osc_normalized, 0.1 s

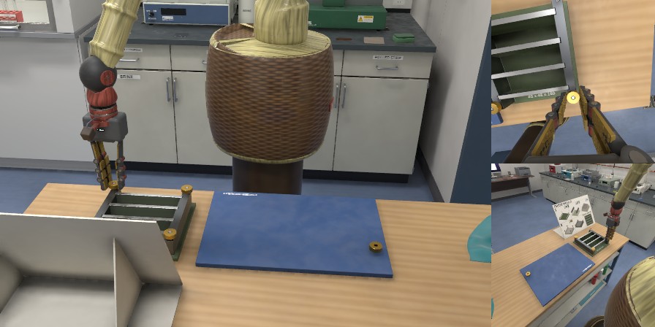R -254 -545 76, 0 1 -100, -99 -10 -1, 26. Base. Camera 407 -1542 749, -27 84 -48, 95 30 0

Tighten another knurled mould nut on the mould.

[-0.002, -0.001, 0.000, -0.015, -0.001, -0.096, 0.42, 0.000, 0.000, 0.000]
